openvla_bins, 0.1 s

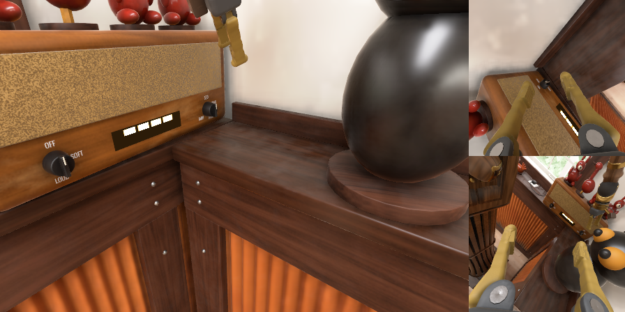R 234 -100 81, -87 23 44, 19 -67 72, 100. L -5 -201 475, 22 47 85, 41 75 -52, 48. Camera 215, -1 -90 -43

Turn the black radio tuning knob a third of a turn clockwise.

128 128 128 128 128 128 255 128 131 128 128 133 137 123
